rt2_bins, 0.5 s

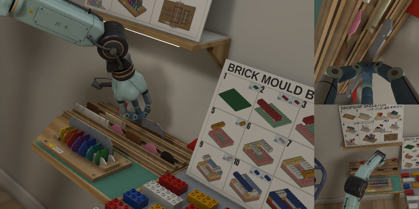R 651 56 841, 41 22 -89, 78 42 46, 0, tips 0 -9 146, 5 4 146, -4 4 146. Base. Camera 338 -957 1322, 31 87 -39, 95 -29 10

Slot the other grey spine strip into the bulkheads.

0 49 96 166 107 167 127 187 128 130 125 125 127 123 131 126 124 128 128 128
